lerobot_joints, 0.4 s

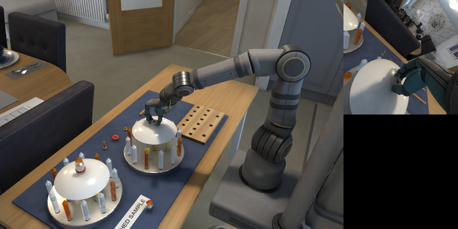R joints -71 -10 -56 122 -38 33 47, 464 63 998, 0 0 -100, 99 -12 0, 18, tips 11 20 104, 21 49 105, 6 51 106. Torso joints 509. Base. Camera 49 745 1607, 36 -72 -59, -88 -47 4
{"j1.pos": -71.2, "j2.pos": -9.7, "j3.pos": -55.7, "j4.pos": 121.7, "j5.pos": -38.4, "j6.pos": 33.5, "j7.pos": 47.1, "grip.pos": 22, "thumb_x.pos": 10.5, "thumb_y.pos": 19.7, "thumb_z.pos": 104.4, "index_x.pos": 20.5, "index_y.pos": 49.4, "index_z.pos": 105.5, "middle_x.pos": 5.6, "middle_y.pos": 51.0, "middle_z.pos": 105.7, "t1.pos": 508.7, "forward.pos": 0.0, "left.pos": 0.0, "turn_left.pos": 0.0}

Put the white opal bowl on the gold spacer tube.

{"j1.pos": -71.0, "j2.pos": -8.2, "j3.pos": -56.2, "j4.pos": 122.9, "j5.pos": -38.1, "j6.pos": 31.1, "j7.pos": 47.5, "grip.pos": 4, "thumb_x.pos": 12.5, "thumb_y.pos": 33.7, "thumb_z.pos": 100.4, "index_x.pos": 19.5, "index_y.pos": 44.6, "index_z.pos": 104.0, "middle_x.pos": 4.6, "middle_y.pos": 42.0, "middle_z.pos": 100.7, "t1.pos": 508.8, "forward.pos": -0.1, "left.pos": 0.0, "turn_left.pos": 0.0}
